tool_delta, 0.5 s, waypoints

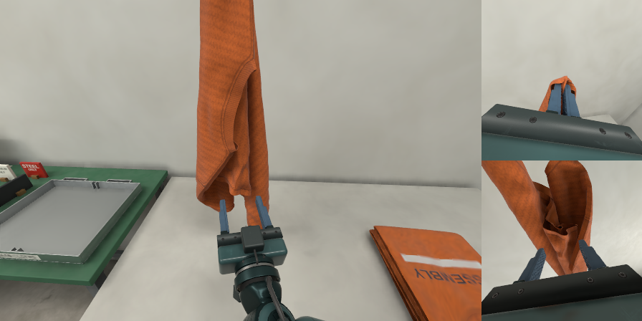R 1 287 312, -17 -17 97, -99 -1 -17, 65. L -19 -217 411, 37 9 93, 93 0 -37, 5. Base. Head 3 30. Camera 1411, 0 50 87, 100 0 0

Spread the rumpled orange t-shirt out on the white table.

R500503532500500500497 L500500500500500500495 B500500500
